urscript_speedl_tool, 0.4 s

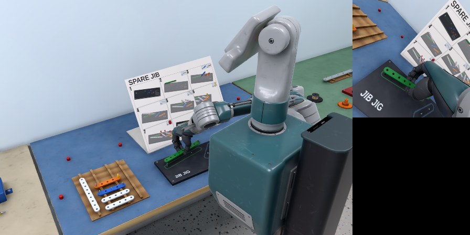R 8 765 1001, 1 100 2, -66 -1 75, 14, tips 15 32 124, 24 61 126, 6 61 126, -10 41 60, -22 40 54. Base. Camera 1615, -1 53 85, 100 2 0

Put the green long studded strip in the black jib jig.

speedl(in_tool([-0.006, -0.003, 0.024, 0.00, 0.00, 0.02]), a=5)
rq_move(254)
set_thumb([0.000, 0.000, 0.000])
set_index([0.000, 0.000, 0.000])
set_middle([0.000, 0.000, 0.000])
set_ring([0.000, 0.000, 0.000])
set_little([0.000, 0.000, 0.000])
set_base([0.000, 0.000, 0.000])
